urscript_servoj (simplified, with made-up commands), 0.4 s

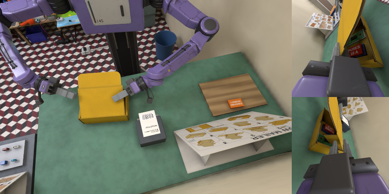R joints 86 78 76 110 -3 -40 -145, 508 -186 139, 33 90 -29, 55 7 84, 20. L joints 69 52 92 108 -40 -16 -122, 526 9 117, 33 -90 -28, -54 6 -84, 9. Torso joints 697. Camera 873 140 779, -46 1 -89, 6 100 -2
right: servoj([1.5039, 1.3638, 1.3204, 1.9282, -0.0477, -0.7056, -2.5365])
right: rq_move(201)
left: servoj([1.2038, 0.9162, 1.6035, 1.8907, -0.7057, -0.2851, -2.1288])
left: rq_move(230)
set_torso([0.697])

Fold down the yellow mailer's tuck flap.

right: servoj([1.8089, 1.3959, 1.2480, 2.1137, -0.6179, -0.6482, -1.6701])
right: rq_move(255)
left: servoj([1.1990, 0.9140, 1.6062, 1.8858, -0.7008, -0.2896, -2.1289])
left: rq_move(255)
